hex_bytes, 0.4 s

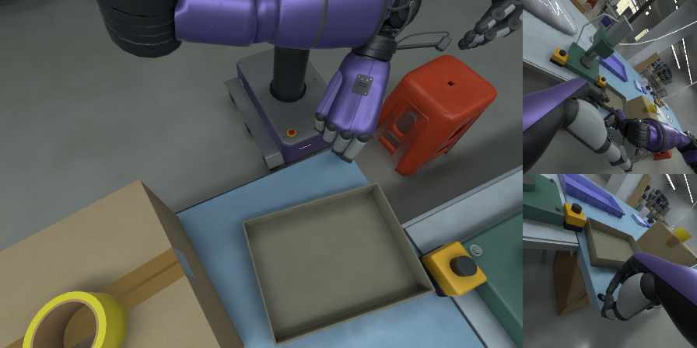R 218 634 388, 0 100 0, -37 0 -93, 0, tips 29 69 196, 32 93 198, 12 78 113, -17 74 101, -38 72 92. L 412 336 593, -94 17 -30, -34 -35 87, 168, tips 26 18 216, 37 -182 218, 7 -183 219, -22 -184 213, -49 -181 180. Camera 669, -2 90 44, 100 2 0

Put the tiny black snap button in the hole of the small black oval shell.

7E28258DA800800800FFF800800800800800800800800800800800800800800800800800800800800800000800800800800800800800800800800800800800800800
